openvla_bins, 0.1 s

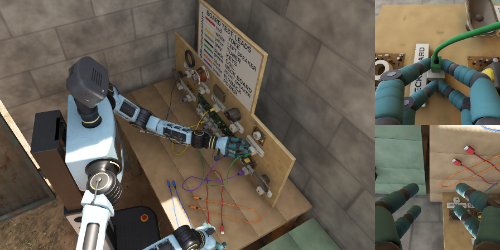R 99 419 1115, 48 31 82, -54 -63 56, 50, tips 19 -33 131, 19 33 131, -19 33 131, -19 -33 131. L 259 112 1351, 95 21 -23, 3 66 75, 6, tips 18 9 129, 19 -13 131, -19 -3 130, -19 6 130. Base. Camera 1318, 0 -66 -75

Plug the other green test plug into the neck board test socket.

128 128 128 128 128 128 115 128 128 128 128 128 128 128 128 128 128 128 128 128 128 128 128 128 128 0 128 127 127 128 129 127 128 129 127 128 127 127 128 128 128
